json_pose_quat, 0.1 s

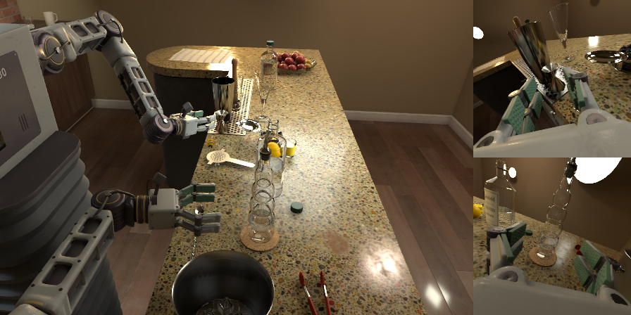R 520 51 117, 96 26 -9, 26 -97 0, 95. L 407 584 78, 50 83 -23, 86 -52 -1, 50. Camera 624 -573 644, -7 85 -53, 100 9 1
{"right": {"position": [0.520, 0.051, 0.117], "rotation": [0.089, -0.731, -0.096, -0.670], "gripper": 0.095}, "left": {"position": [0.407, 0.584, 0.078], "rotation": [0.309, -0.684, -0.383, -0.539], "gripper": 0.050}}

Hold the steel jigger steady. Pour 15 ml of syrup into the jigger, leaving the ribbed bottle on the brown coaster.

{"done": true}
